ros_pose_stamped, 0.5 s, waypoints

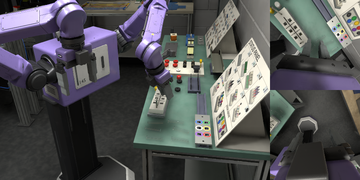R 390 -250 281, 0 0 -100, 0 -100 0, 94. L 475 79 127, 11 36 -93, 96 -29 0, 28. Camera 1029 -677 672, -60 63 -49, 74 67 -4
right_pose: {position: {x: 0.3904, y: -0.2505, z: 0.2812}, orientation: {x: 1.000, y: 0.001, z: 0.001, w: 0.000}}
right_gripper: {position: 0.0940}
left_pose: {position: {x: 0.4748, y: 0.0789, z: 0.1274}, orientation: {x: -0.790, y: -0.583, z: -0.155, w: 0.116}}
left_gripper: {position: 0.0278}

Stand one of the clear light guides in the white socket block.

right_pose: {position: {x: 0.3903, y: -0.2509, z: 0.2812}, orientation: {x: 1.000, y: 0.001, z: 0.000, w: 0.000}}
left_pose: {position: {x: 0.5530, y: 0.0153, z: 0.0843}, orientation: {x: -0.892, y: -0.291, z: -0.330, w: 0.102}}
left_gripper: {position: 0.0238}
